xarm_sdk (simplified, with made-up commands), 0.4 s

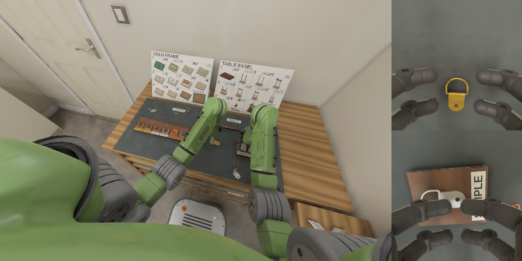R 479 -152 875, 0 0 -100, -100 4 0, 8, tips 18 -12 130, 18 12 130, -18 12 131, -18 -12 131. L 486 35 863, 0 0 -100, 100 -4 0, 36, tips 18 26 131, 18 -26 131, -18 -27 130, -18 27 130. Base. Camera 102 18 1506, 54 14 -83, 25 -97 0
right.set_servo_cartesian([478.8, -152.1, 875.5, 179.9, 0.2, -92.5])
right.set_gripper_position(53)
right.move_thumb(18.4, -12.1, 130.5)
right.move_index(18.4, 11.7, 130.2)
right.move_middle(-18.4, 11.9, 130.7)
right.move_ring(-18.4, -12.2, 130.8)
left.set_servo_cartesian([486.5, 34.8, 862.9, -179.9, -0.2, 87.6])
left.set_gripper_position(244)
left.move_thumb(18.4, 26.0, 130.9)
left.move_index(18.4, -26.2, 131.1)
left.move_middle(-18.4, -26.9, 130.3)
left.move_ring(-18.4, 26.7, 130.5)
base.move(0.0, 0.0, 0.0)

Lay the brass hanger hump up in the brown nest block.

right.set_servo_cartesian([478.8, -152.4, 875.1, 179.9, 0.2, -92.5])
right.move_thumb(18.4, -12.0, 130.5)
right.move_index(18.4, 11.9, 130.3)
right.move_middle(-18.4, 12.4, 131.3)
right.move_ring(-18.4, -12.4, 131.3)
left.set_servo_cartesian([486.3, 33.9, 856.8, -179.8, -0.4, 87.6])
left.set_gripper_position(247)
left.move_thumb(18.4, 25.4, 131.6)
left.move_index(18.4, -26.3, 131.0)
left.move_middle(-18.4, -26.5, 130.1)
left.move_ring(-18.4, 26.8, 130.0)
base.move(0.2, -0.1, 0.0)
